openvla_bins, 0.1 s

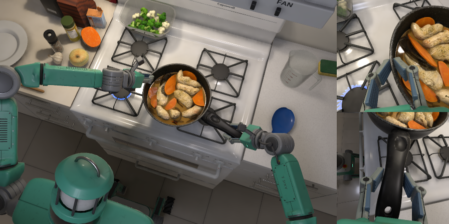R 234 73 1192, -57 -14 81, 59 -76 28, 37. L -76 -140 1269, 55 -13 82, 78 44 -45, 6. Base. Camera 1282, -1 -35 -94

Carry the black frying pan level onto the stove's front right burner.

145 134 128 128 128 128 60 145 135 128 128 128 128 0 128 128 128
